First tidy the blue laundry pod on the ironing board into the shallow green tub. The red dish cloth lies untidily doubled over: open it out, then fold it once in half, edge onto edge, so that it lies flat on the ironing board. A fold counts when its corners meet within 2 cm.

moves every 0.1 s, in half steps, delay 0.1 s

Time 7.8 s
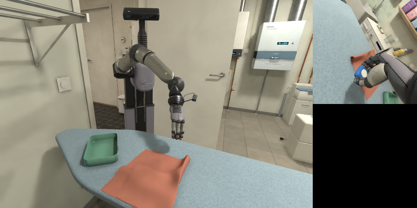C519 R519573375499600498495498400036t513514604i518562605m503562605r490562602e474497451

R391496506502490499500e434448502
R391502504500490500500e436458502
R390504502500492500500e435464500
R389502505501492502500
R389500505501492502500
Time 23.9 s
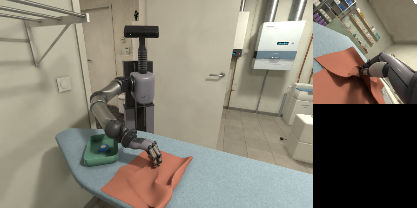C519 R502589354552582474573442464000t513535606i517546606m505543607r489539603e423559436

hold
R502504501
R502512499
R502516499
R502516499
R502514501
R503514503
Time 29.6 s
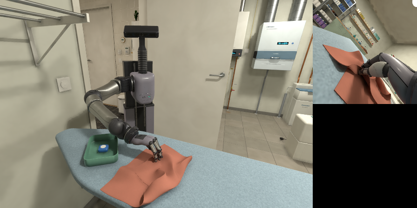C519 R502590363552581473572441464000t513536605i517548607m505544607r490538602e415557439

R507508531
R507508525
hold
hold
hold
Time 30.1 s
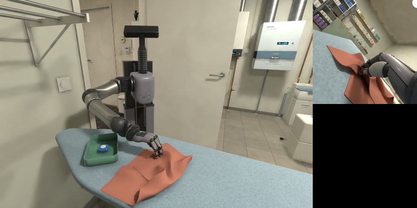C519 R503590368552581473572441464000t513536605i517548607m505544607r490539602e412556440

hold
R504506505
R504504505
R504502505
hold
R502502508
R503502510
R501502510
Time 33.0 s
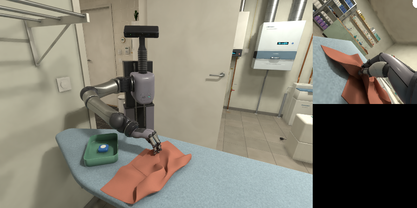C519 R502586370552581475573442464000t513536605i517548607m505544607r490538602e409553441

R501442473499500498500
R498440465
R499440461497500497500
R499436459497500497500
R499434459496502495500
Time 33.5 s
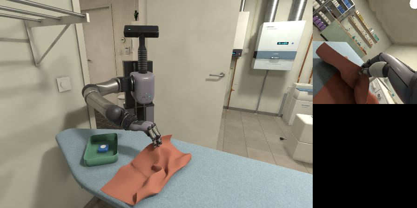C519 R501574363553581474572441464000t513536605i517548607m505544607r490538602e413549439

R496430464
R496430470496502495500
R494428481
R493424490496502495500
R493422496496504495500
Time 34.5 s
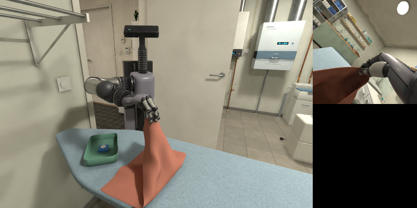C519 R498544354558575468566434464000t513536606i517547607m505544607r490538602e419539439

R497426503496504495500
R497430503496504495500
R497434503496504495500
R497436503496504495500
R499440504
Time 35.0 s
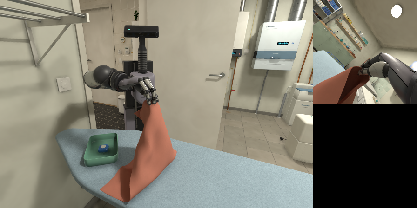C519 R497530354560572465562431463000t513536606i517547607m505544607r490538602e419533440

R499446504497504497500
R500462506499502496500
hold
hold
hold
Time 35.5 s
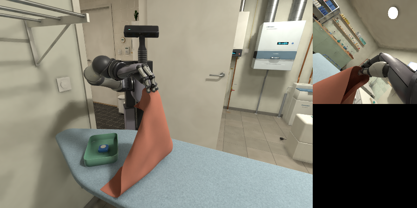C519 R497522355561570463560429463000t513536606i517547607m505544607r490538602e421529441

hold
hold
hold
hold
hold
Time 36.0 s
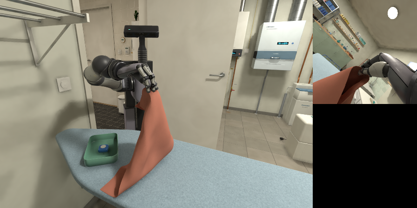C519 R497521355561570463559429463000t513536606i517547607m505544607r490538602e421529441

hold
hold
hold
hold
hold
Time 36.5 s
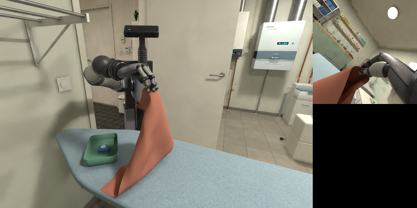C519 R497522355561570463559429463000t513536606i517547607m505544607r490538602e421529441

hold
hold
hold
hold
hold
hold
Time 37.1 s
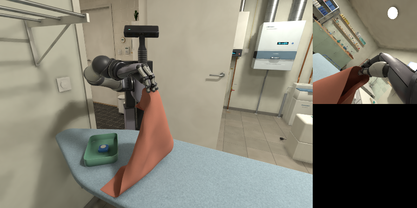C519 R497522355561570463559429463000t513536606i517547607m505544607r490538602e421529441

hold
hold
hold
R503480503498502501500
R503462503498504501500
R502446506498506499500
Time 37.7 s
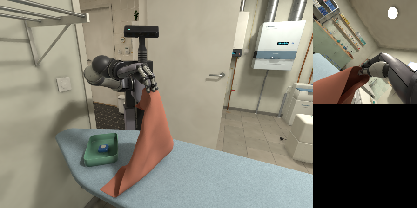C519 R497521355561570463559429463000t513536606i517547607m505544607r490538602e421529441

R503442510499508498500
R499440511499510498500
R499440511498510499500e510476512
R499440513498510499500e510476512
R501440512497510497500e508476512
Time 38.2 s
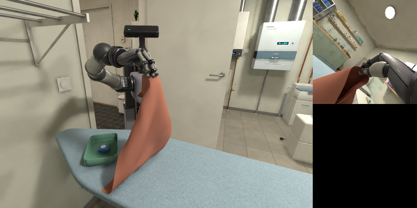C519 R496510355560569459557428460000t513536606i517547607m505544607r490538602e423523443

R501442516497510497500
R502448522498512499500
R509452533500516500500
R519452544500522500500
R531456558501526502500
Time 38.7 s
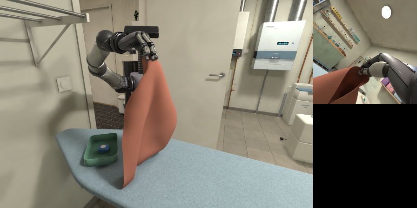C519 R496499358557568453552427457000t513536606i517547607m505543607r490538602e423517447

R538462568501526502500
R540470574502528501500
R540478576502530501500
R539486572502532501500
R536492569504534501500
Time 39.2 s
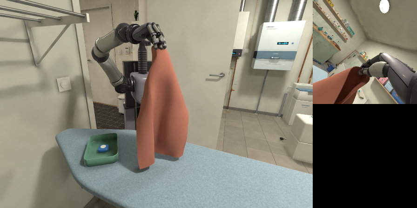C519 R503492371546569444544428447000t513536606i517547607m505543607r490538602e425498463

R530496560504534501500
R526498555505532503500e569462586
R526500553505530503500e530484546
R531498556505532503500e506494519
R537494562502534501500e508496512
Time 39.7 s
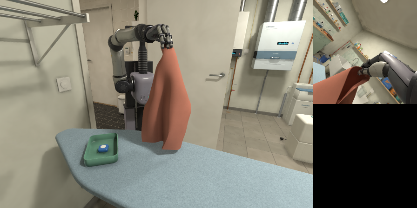C519 R510491384532572438532430436000t514536606i517547607m505543607r490538602e440486484

R542492567502536501500e523496514
R546496572504536501500e535498515
R546498574506536500500e543500511
R547500576511536501500e547502503
R547500578511534501500e553506497
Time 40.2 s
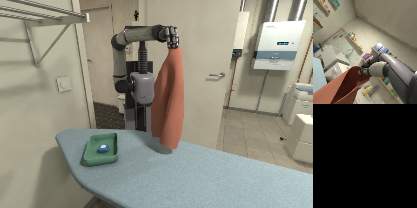C519 R517491397515574434515433428000t514536606i517547607m505543607r490538602e444485487

R548504580513534501500e559510496
R548506580513532501500e562516493
R544506575515532500500e568520491
R540506568515532500500e575524493
R536506558513532501500e577528494
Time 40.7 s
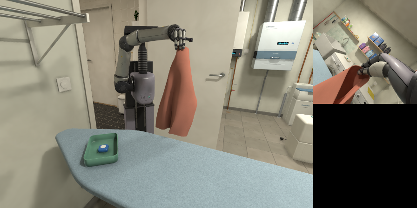C519 R525492412501579438499438421000t514536606i517547607m505543607r490538602e456487486

R529508550513530501500e575530493
R522510540513528501500e567530493
R515516529514522498500
R512526521516516498500
R509538516515512496500
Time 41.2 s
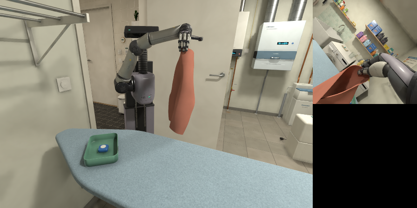C519 R531494424488585448480447418000t515536606i517548607m505543607r490538602e470493484

R508548512515510496500t503537480
R505554511515510496500
R505560509515510496500
R503562510513510496500
R502564508512510497500e496506480
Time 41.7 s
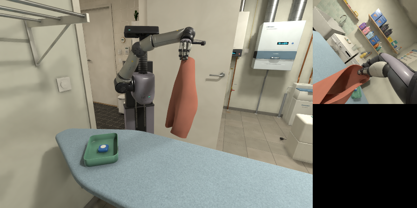C519 R532504427487590459472457414000t515536605i517548607m505543607r490538602e473495483

R499562504512508497500e496506478
R500554500510506497500
R500534500508504498500
R501516502
hold
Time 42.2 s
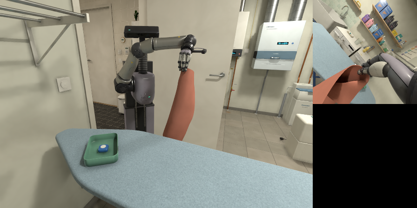C519 R532516427487593467466464413000t515536605i517548607m505543607r490538602e473496480

hold
hold
hold
hold
R500498500
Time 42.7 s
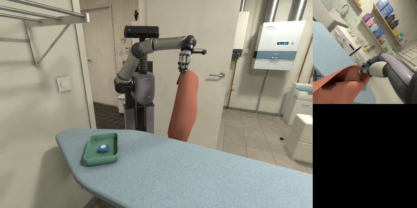C519 R532517428487594468466465413000t515536605i517548607m505543607r490538602e473496480

R498498499
hold
hold
hold
hold
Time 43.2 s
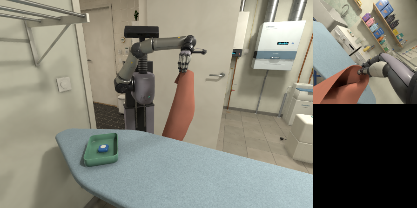C519 R532517427487594468466465413000t515536605i517548607m505543607r490538602e473496480

hold
hold
hold
hold
hold
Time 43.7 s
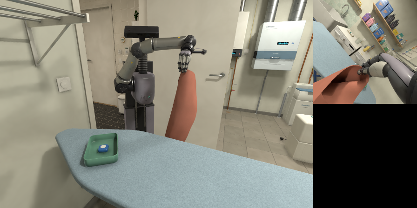C519 R532517427487594468466465413000t515536605i517548607m505543607r490538602e473496480

hold
hold
hold
hold
hold
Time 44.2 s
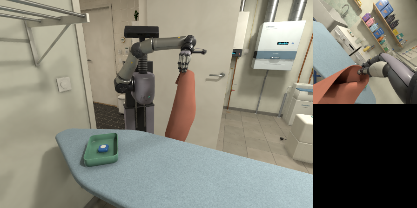C519 R532517427487594468466465413000t515536605i517548607m505543607r490538602e473496480

hold
hold
hold
hold
hold
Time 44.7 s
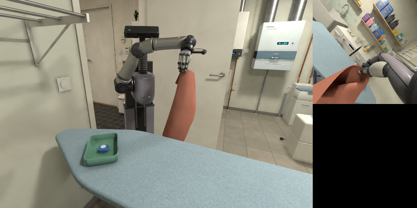C519 R532517427487594468466465413000t515536605i517548607m505543607r490538602e473496480

hold
hold
hold
hold
hold
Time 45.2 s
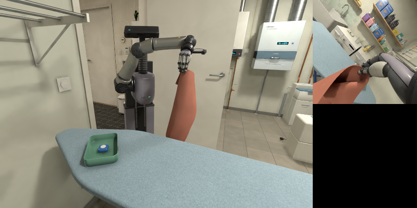C519 R532517427487594468466465413000t515536605i517548607m505543607r490538602e473496480

hold
hold
hold
hold
hold
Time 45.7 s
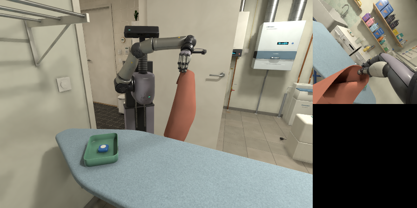C519 R532517427487594468466465413000t515536605i517548607m505543607r490538602e473496480

R496510493498500501500
R491520484498502501500
R487528477498502501500
R485530471498502501500
R483534470496502501500
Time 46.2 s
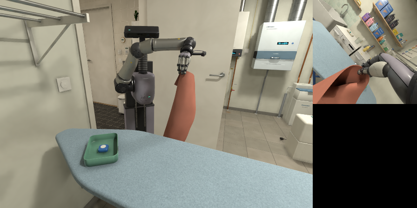C519 R531520425487593467465464413000t515536605i517548607m505543607r490538602e472496478

R482536466496502501500
R481540464496502501500
R480540460496502501500
R480542460496502501500e488508472
R480542458496502501500
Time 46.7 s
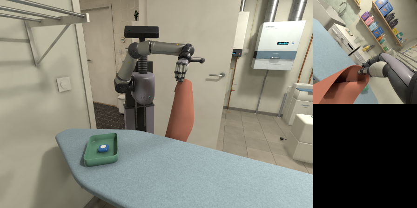C519 R527527418485592465464462415000t515536605i517548607m505543607r490538602e469496475

R479542456496502501500
R477544455497502503500
R476544453497504503500
R474544451496504501500
R475544449494504502500
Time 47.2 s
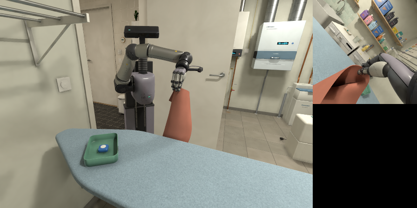C519 R523537408483591463464459416000t515536605i517548607m505543607r490538602e467498469

R475542449494502502500
R475542451493500504500e494518473
R475540451491500505500
R476538453489500505500
R475536451488500503500
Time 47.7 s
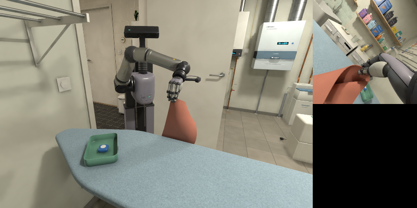C519 R517546397481589459463455419000t515536605i517548607m505543607r490538602e466502464

R475536451488500503500
R475534451490500503500
R479532454491500505500
R479528456491500505500
R480526460491500505500
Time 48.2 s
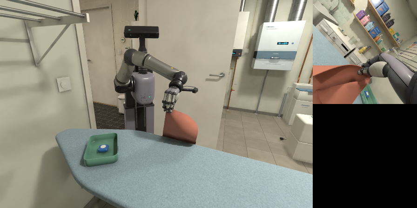C519 R513552387479586453464449422000t515536605i517548607m505543607r490538602e466505460

R481524464491500505500
R482522466492500502500
R485518469492500502500e497516482
R488510481
R493504491
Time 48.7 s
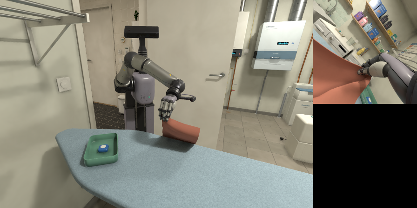C519 R508558378476582448466443425000t515536606i517548607m505542606r490538602e466509457

hold
hold
R501498502
hold
hold
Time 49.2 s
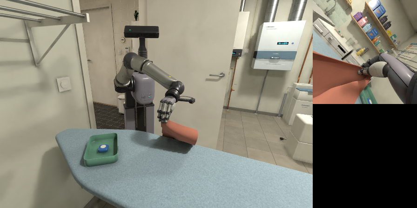C519 R507559377476582447466442426000t515536606i517548607m505542606r490538602e466509456

hold
hold
hold
hold
hold
